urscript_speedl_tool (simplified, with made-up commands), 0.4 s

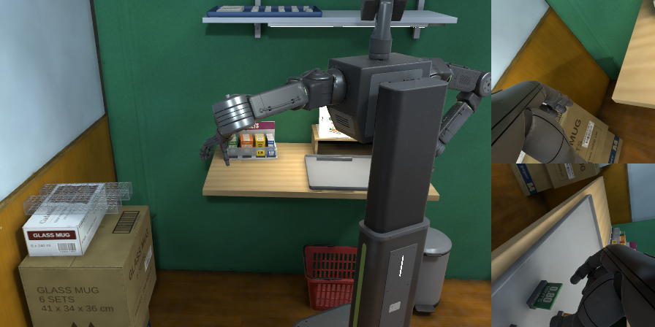R 588 748 1603, 3 85 53, -100 0 6, 28, tips 13 11 104, 13 67 105, 5 36 62, -9 34 55, -18 33 50. L -105 620 1458, 0 100 0, 76 0 -64, 81, tips 13 10 103, 18 -89 104, 3 -90 105, -11 -90 102, -24 -88 86. Base. Camera 802, 0 40 92, 100 0 0

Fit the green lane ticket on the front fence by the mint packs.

right: speedl(in_tool([0.029, -0.002, 0.042, 0.01, 0.00, 0.02]), a=5)
right: rq_move(165)
right: set_thumb([0.000, 0.000, 0.000])
right: set_index([0.000, 0.000, 0.000])
right: set_middle([0.000, 0.000, 0.000])
right: set_ring([0.000, 0.000, 0.000])
right: set_little([0.000, 0.000, 0.000])
left: speedl(in_tool([0.000, 0.000, 0.000, 0.00, 0.00, 0.00]), a=5)
left: rq_move(0)
left: set_thumb([0.000, 0.000, 0.000])
left: set_index([0.000, 0.000, 0.000])
left: set_middle([0.000, 0.000, 0.000])
left: set_ring([0.000, 0.000, 0.000])
left: set_little([0.000, 0.000, 0.000])
set_base([0.000, 0.000, 0.000])
